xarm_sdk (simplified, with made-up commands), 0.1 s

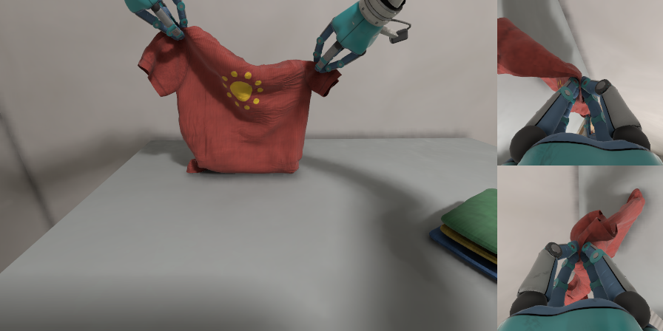R 694 -157 281, 71 34 -61, -65 66 -39, 2, tips 0 -9 124, 6 0 127, 0 6 125, -9 0 124. L 691 142 343, 72 -34 -60, 69 42 59, 1, tips 0 6 124, 7 0 128, 0 -8 125, -8 0 125. Base. Head 0 25. Camera 169 0 288, 91 0 -42, 0 -100 0
right.set_servo_cartesian([694.2, -157.3, 281.1, -147.8, 43.5, -112.0])
right.set_gripper_position(14)
right.move_thumb(0.0, -9.1, 123.9)
right.move_index(6.2, 0.0, 126.8)
right.move_middle(0.0, 6.4, 125.2)
right.move_ring(-9.3, 0.0, 124.2)
left.set_servo_cartesian([691.0, 141.6, 343.2, 135.6, 32.2, 93.6])
left.set_gripper_position(8)
left.move_thumb(0.0, 6.1, 124.3)
left.move_index(7.3, 0.0, 128.1)
left.move_middle(0.0, -8.4, 125.1)
left.move_ring(-8.4, 0.0, 125.0)
base.move(0.0, 0.0, 0.0)
head.move(-0.1, 24.9)

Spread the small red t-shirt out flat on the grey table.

right.set_servo_cartesian([669.9, -158.3, 265.0, -151.6, 42.3, -114.6])
right.set_gripper_position(0)
right.move_thumb(0.0, 20.7, 100.5)
right.move_index(-38.3, 0.0, 83.8)
right.move_middle(0.0, -33.3, 84.6)
right.move_ring(30.1, 0.0, 86.8)
left.set_servo_cartesian([665.8, 140.6, 327.1, 139.2, 32.0, 95.5])
left.set_gripper_position(0)
left.move_thumb(0.0, -24.2, 98.9)
left.move_index(-41.5, 0.0, 83.7)
left.move_middle(0.0, 31.7, 84.5)
left.move_ring(31.5, 0.0, 85.3)
base.move(-0.1, 0.0, 0.0)
